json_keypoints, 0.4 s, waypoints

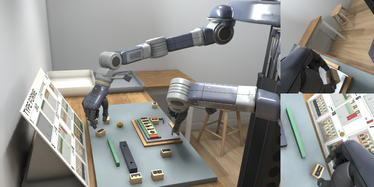R 670 -13 79, -10 -10 -99, 75 65 -14, 24, tips 15 20 124, 15 74 125, 7 43 74, -10 40 66, -21 39 60. L 396 90 87, 6 -26 -96, 58 80 -17, 15, tips 15 -26 124, 15 -68 125, 7 -44 63, -10 -41 57, -22 -42 52. Base. Camera 756 858 518, -25 -90 -35, -97 26 3
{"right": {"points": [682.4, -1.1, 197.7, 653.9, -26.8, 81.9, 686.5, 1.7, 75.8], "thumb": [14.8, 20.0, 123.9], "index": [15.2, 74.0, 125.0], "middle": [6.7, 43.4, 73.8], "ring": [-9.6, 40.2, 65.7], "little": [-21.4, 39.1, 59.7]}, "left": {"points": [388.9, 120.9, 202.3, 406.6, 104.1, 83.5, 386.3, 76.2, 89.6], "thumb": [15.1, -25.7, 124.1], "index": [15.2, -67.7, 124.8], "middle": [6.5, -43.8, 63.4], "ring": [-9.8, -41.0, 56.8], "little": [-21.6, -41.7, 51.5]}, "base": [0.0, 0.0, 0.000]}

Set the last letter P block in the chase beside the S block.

{"right": {"points": [682.4, -1.0, 198.1, 653.9, -26.8, 82.3, 686.6, 1.8, 76.2], "thumb": [15.2, 19.5, 124.3], "middle": [6.7, 43.4, 74.0], "ring": [-9.7, 40.2, 65.5], "little": [-21.3, 39.1, 59.0]}, "left": {"points": [380.4, 81.5, 201.6, 405.5, 68.7, 84.5, 405.4, 48.4, 88.5], "thumb": [15.8, -38.7, 120.7], "index": [16.8, -55.9, 121.7], "middle": [6.5, -44.3, 63.1], "ring": [-10.0, -43.2, 55.6], "little": [-21.3, -41.6, 51.4]}, "base": [0.0, 0.1, 0.000]}
